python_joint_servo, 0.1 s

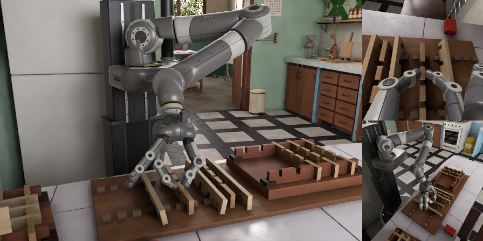R joints -51 81 -64 139 127 67 -23, 531 -136 53, 56 -22 -80, -27 -96 7, 6, tips 0 -15 175, 30 121 161, 0 13 177, -30 120 161. Torso joints 863. Base. Camera 1189 -522 415, -83 50 -26, 51 86 0
arm.servo_j([-0.895, 1.406, -1.109, 2.428, 2.223, 1.178, -0.405])
arm.gripper.move(0.006)
arm.move_thumb(0.000, -0.015, 0.175)
arm.move_index(0.030, 0.121, 0.161)
arm.move_middle(0.000, 0.013, 0.177)
arm.move_ring(-0.030, 0.120, 0.161)
torso.move(0.863)
base.move(0.000, 0.000, 0.000)

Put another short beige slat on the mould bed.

arm.gripper.move(0.000)
arm.move_thumb(0.000, 0.012, 0.160)
arm.move_index(0.030, 0.112, 0.168)
arm.move_middle(0.000, -0.028, 0.151)
arm.move_ring(-0.030, 0.112, 0.167)
